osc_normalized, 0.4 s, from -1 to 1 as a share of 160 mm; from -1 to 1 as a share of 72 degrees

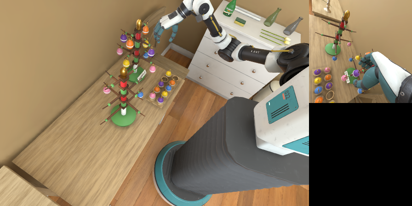R 493 -359 380, 1 1 -100, 86 51 2, 52, tips 15 14 124, 21 81 125, 4 81 125, -12 81 122, -28 83 109. Base. Camera 451 361 904, 0 -54 -84, -96 -25 16

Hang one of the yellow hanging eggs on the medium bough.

[-0.029, -0.171, -0.156, 0.047, 0.028, -0.166, -0.09, 0.000, 0.000, 0.000, 0.000, 0.000, 0.000, 0.000, 0.000, 0.000, 0.000, 0.000, 0.000, 0.000, 0.000, 0.000, 0.000, 0.000, 0.000]
